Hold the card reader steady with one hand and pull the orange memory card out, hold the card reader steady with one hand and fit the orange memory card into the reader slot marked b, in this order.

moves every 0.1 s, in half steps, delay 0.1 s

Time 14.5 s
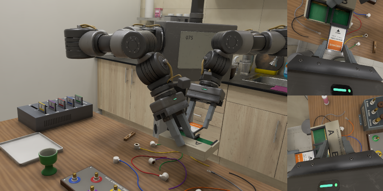C517 R532575401546582465439500420044e449518457 L545576436470587460420500560053e625509475

hold
L494500493
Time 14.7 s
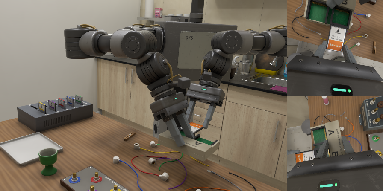C517 R533575401545582465439500420044e449518457 L545576436470587460420500560053e625509475

L488500485
L481500476
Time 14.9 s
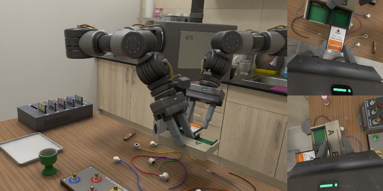C517 R533575401545582465439500420044e449518457 L544577434470587460420500560053e623509475

L479498471
L478498473
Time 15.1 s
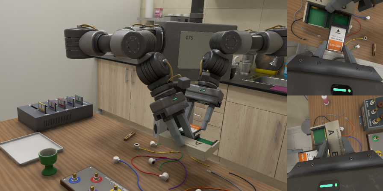C517 R532575401545582465440500420044e449518457 L542577431470587461420500560053e621509475

L481498476
R502498505501500498500 L485498482
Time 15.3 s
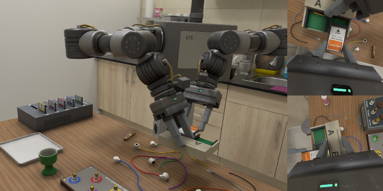C517 R532575401545582465439500420044e449518457 L540577429470587461421500561053e618509475

R504498506503502499500 L490498486
R505498508 L492498488
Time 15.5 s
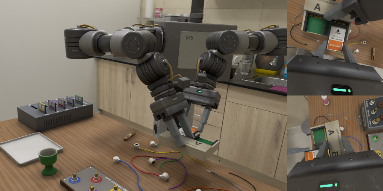C517 R532575401545582465439500421044e448518457 L539577428470587461421500561053e616509475

R507498509503502497500 L492498488
R508498512 L492498488
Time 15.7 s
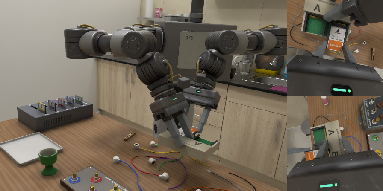C517 R532575401545582464439499421044e448518457 L538577427471588462421500561053e615509475

R510500512 L492498488
R510498512503502497500
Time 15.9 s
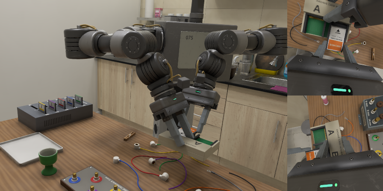C517 R532575401545582464439499421044e448518457 L538577427471588462421500561053e615509475

hold
hold
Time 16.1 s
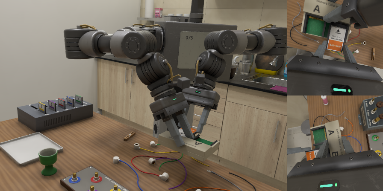C517 R532575401545582464438499421044e448518457 L538577427471588462421500561053e615509475

hold
R507498509 L496496494
R505498504503500497500 L499498497
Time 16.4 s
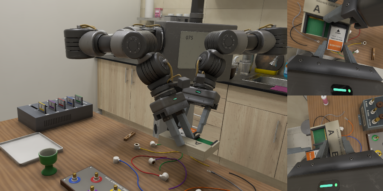C517 R532575401545582464439499421044e448518457 L538577427471588462421500561053e615509475

R504498501503498499500 L500498500
R500498500 L501498503
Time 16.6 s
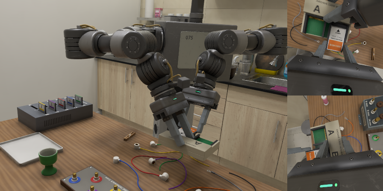C517 R533575401545582464439500421044e449518457 L538577427471587461421500561053e615509475

hold
hold
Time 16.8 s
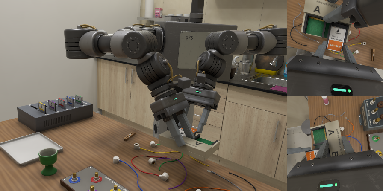C517 R533575401546582465439500421044e449518457 L538576427470587460420500560053e616509475

hold
L501500503500500500522
hold
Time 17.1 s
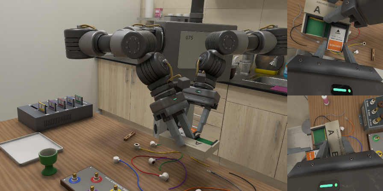C517 R533575401546582465439500421044e449518457 L538576427470587460420500561053e616509475

hold
hold
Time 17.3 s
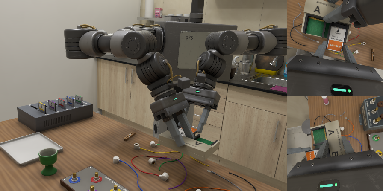C517 R532575401546582465439500421044e448518457 L538577427470587460420500561066e616509475

hold
hold
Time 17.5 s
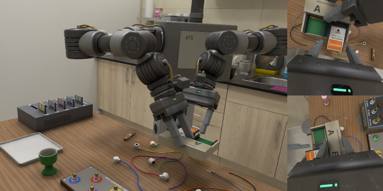C517 R532575401546582465439500421044e448518457 L538577427470587460420500561075e616509475

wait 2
L504490506
L510472512
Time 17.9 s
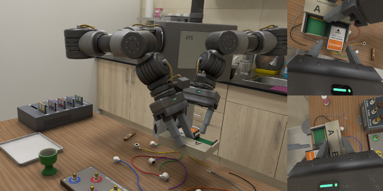C517 R532575401546582465439500421044e448518457 L538576427470587460420500561075e616509475

L517448523
L524430532
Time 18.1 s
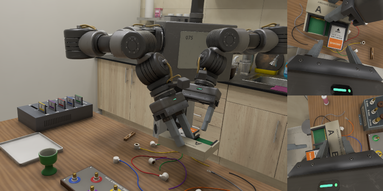C517 R532575401546582465439500421044e448518457 L540572429470587460420500561075e619506475

R493496506 L528418538
R479496516 L528414538e534430513
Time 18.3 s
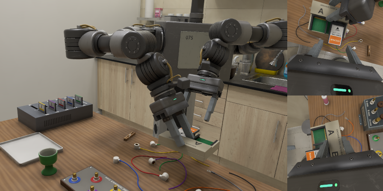C517 R532575401546582465439500421044e448518457 L543564433470587460420500561075e622501476

R458498527 L525424535e528424517
R439498539 L517442528e520440516
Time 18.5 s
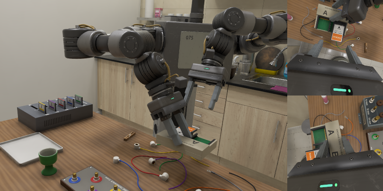C517 R529575404546582465439500421044e445518459 L546556436470586460420500561075e625493478

R422498550 L511466517e514468509
R411498556 L504484508
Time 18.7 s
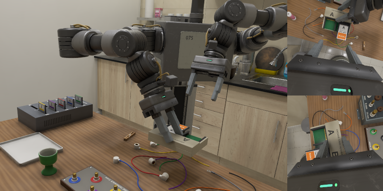C517 R521575408546582465439500421044e438518465 L547552438470587460420500561075e627489479

R407498559
R405498561
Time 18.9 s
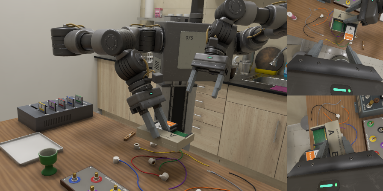C517 R512575414546582465439500421044e430518472 L547551438470587460420500561075e627489479

R405498561
R405498561
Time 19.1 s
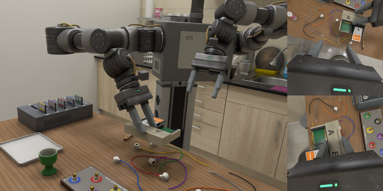C517 R503574420546582465439500421044e422518481 L547551438470587460420500561075e627489479

R405498561
R405498561
